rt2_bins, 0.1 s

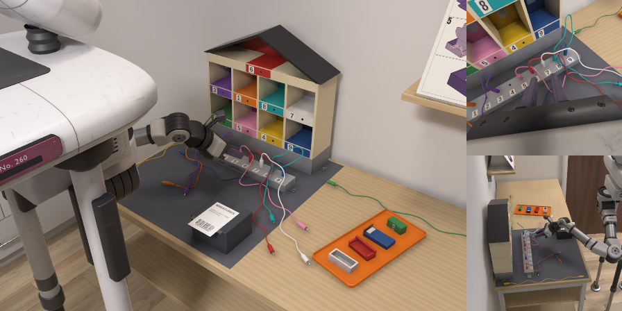R 706 40 114, 75 -27 -61, -33 -94 1, 26. Base. Camera -218 -740 865, 64 55 -53, 64 -77 -2

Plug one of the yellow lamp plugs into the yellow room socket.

0 123 145 131 129 131 128 194 128 128 128
